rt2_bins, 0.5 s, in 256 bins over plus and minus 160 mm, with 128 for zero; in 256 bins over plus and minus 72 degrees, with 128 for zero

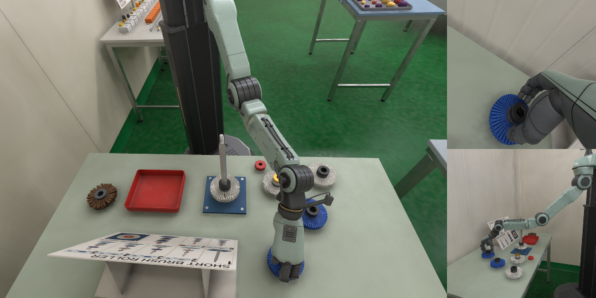R 798 -255 56, 0 0 -100, 68 -73 0, 67, tips 20 13 149, 31 98 150, 8 99 150, -14 48 76. Base. Camera 867 -500 783, -55 36 -75, 58 81 -4

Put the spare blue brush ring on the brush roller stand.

0 128 127 136 130 126 124 19 128 114 128 128 142 128 128 142 128 128 128 129 128 128 128
